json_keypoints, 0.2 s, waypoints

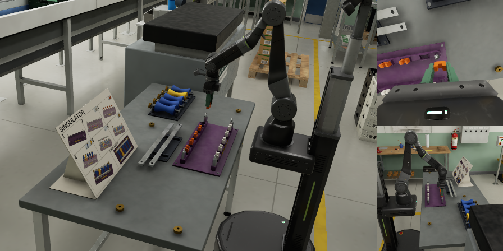R 428 -47 133, 0 -2 -100, -8 -100 2, 29. Base. Camera 81 1790 916, 21 -87 -44, -96 -28 9
{"arm": {"points": [427.9, -44.7, 253.0, 429.8, -21.9, 132.7, 425.7, -71.1, 133.4]}, "base": [0.0, 0.0, 0.000]}

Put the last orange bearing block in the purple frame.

{"arm": {"points": [434.5, 12.8, 229.9, 434.2, 22.4, 109.9, 434.1, 2.1, 110.0]}, "base": [0.1, -0.7, 0.000]}
